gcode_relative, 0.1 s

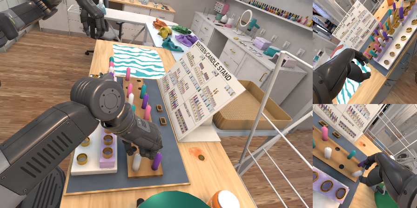R 573 -240 115, -1 0 -100, 100 9 -1, 29, tips 15 25 124, 23 69 125, 6 69 125, -10 40 66, -21 39 59. L 406 293 217, 0 0 -100, -91 42 0, 28, tips 15 -25 125, 24 -68 126, 6 -68 125, -10 -41 66, -21 -40 59. Base. Camera 492 -510 508, 26 74 -62, 96 -17 20

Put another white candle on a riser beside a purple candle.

T1 G91 G1 X1.0 Y0.2 Z-9.3 A0.0 B0.0 C0.0 S25.1
T1 M100 (thumb) 0.6 2.4 0.0
T1 M100 (index) 0.0 -2.9 0.0
T1 M100 (middle) 0.0 -2.1 0.0
T2 G91 G1 X0.0 Y0.0 Z0.0 A0.0 B0.0 C0.0 S28.9
